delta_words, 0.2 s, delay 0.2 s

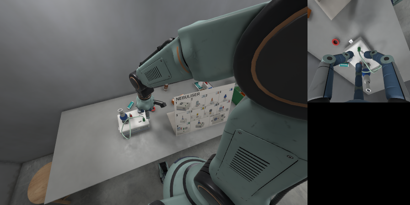R -39 509 288, 1 100 1, -76 1 -65, 31, tips 0 -23 146, 20 12 146, -21 12 147. Base. Camera 730, 0 82 57, 100 0 0

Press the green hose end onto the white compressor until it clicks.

R right 30 up 12 near 10 tipaway 0 open 1t500499500i500500500m500500500 B500500500
